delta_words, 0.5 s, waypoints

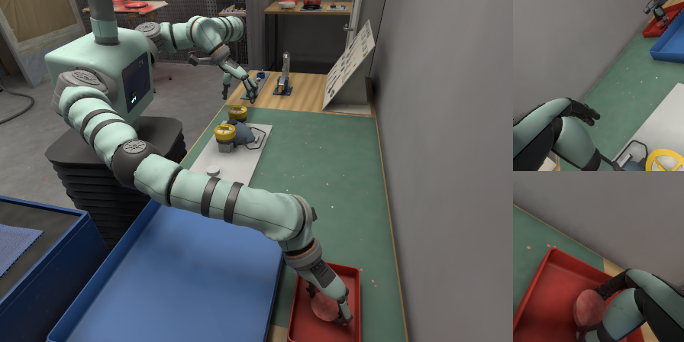R 113 539 275, 0 100 0, 71 0 -71, 51, tips 13 10 104, 18 76 108, 4 73 106. L -65 370 826, 0 100 0, -95 0 31, 76, tips 13 5 105, 18 -84 105, 3 -84 105. Base. Camera 1410, -2 62 78, 100 3 0

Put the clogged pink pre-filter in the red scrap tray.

R down 4 tipaway 0 close 15t499509499i500502499m500493499 L right 0 close 1t500500500i500500500m500500500 B500500500
